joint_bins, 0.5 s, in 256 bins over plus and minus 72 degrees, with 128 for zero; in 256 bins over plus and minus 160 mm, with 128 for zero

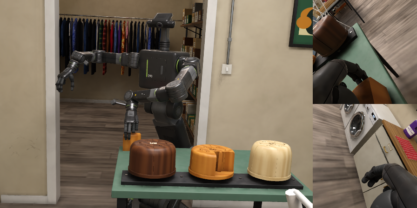R joints 95 89 -93 115 73 -59 31, 420 -421 262, 0 0 -100, 100 0 0, 70, tips 15 4 124, 24 89 125, 6 89 125, -10 41 66, -22 39 59. L joints 72 21 -104 108 38 -104 133, 410 92 76, 3 3 -100, -75 -66 -4, 52, tips 15 -13 124, 24 -80 125, 7 -80 125, -10 -40 66, -21 -39 60. Torso joints 386. Base. Camera 1750 1302 623, -78 -60 -20, -61 79 5

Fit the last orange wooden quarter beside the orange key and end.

128 128 128 128 128 128 128 186 128 128 128 128 128 128 128 128 128 128 128 128 128 128 128 128 128 128 128 128 128 128 87 130 104 122 127 139 126 127 139 125 128 128 126 128 128 127 128 128 128 128
